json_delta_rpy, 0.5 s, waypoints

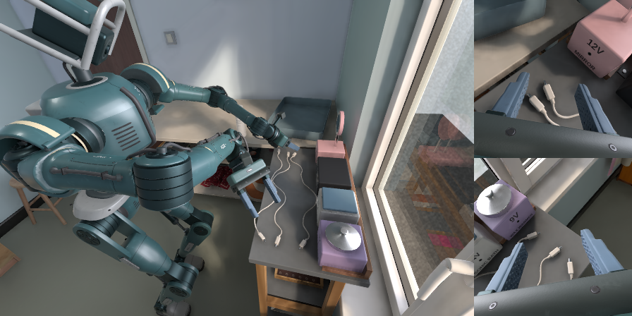R 503 -105 151, 53 -52 -67, -71 -70 -1, 70. L 593 332 67, 65 39 -66, 52 -85 0, 60. Base. Camera 537 -511 620, -19 78 -59, 98 16 -10

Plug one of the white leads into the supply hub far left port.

{"right": {"position": {"x": -0.2, "y": 0.2, "z": 0.1}}, "left": {"position": {"x": 7.8, "y": 4.4, "z": -25.8}, "grip": 0.28}, "base": {"forward": -0.2, "left": 0.0, "turn_left": 0.0}}
